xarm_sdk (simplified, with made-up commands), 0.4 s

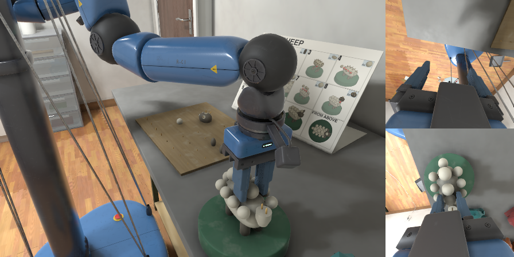R 291 -592 128, 0 7 -100, 100 0 0, 32. L 177 216 201, -7 0 -100, 0 -100 0, 94. Base. Camera 59 -916 454, 32 82 -47, 92 -38 -4
right.set_servo_cartesian([290.8, -591.6, 127.6, -180.0, -3.9, 90.2])
right.set_gripper_position(292)
left.set_servo_cartesian([176.6, 216.3, 200.6, -179.8, 4.1, 0.1])
left.set_gripper_position(850)
base.move(0.0, 0.0, 0.0)

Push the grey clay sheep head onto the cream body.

right.set_servo_cartesian([291.3, -590.3, 134.4, -180.0, -3.9, 89.7])
right.set_gripper_position(296)
left.set_servo_cartesian([177.0, 216.1, 200.7, -179.8, 4.1, 0.1])
